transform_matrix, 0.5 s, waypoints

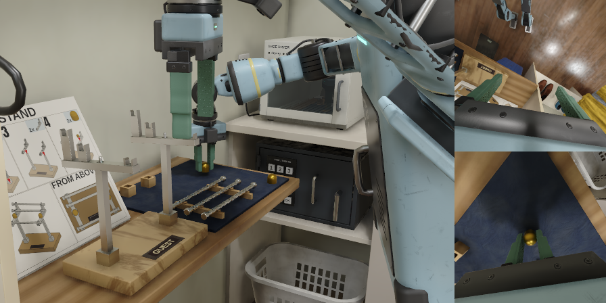R 468 -513 37, 0 -1 -100, -75 -66 1, 25. L 322 206 334, 0 0 -100, 0 100 0, 110. Base. Camera 181 787 462, 16 -95 -28, -98 -17 2
right matrix: 0.656 -0.754 -0.003 0.468 -0.754 -0.656 -0.007 -0.513 0.003 0.007 -1.000 0.037; gripper: 0.025
left matrix: -1.000 -0.001 0.000 0.322 -0.001 1.000 0.000 0.206 0.000 0.000 -1.000 0.334; gripper: 0.110
base: 0.000 0.000 0.000

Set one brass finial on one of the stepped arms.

right matrix: 0.795 -0.606 -0.010 0.454 -0.606 -0.795 -0.002 -0.453 -0.007 0.008 -1.000 0.126; gripper: 0.000
left matrix: -1.000 -0.001 0.000 0.321 -0.001 1.000 0.000 0.206 0.000 0.000 -1.000 0.334
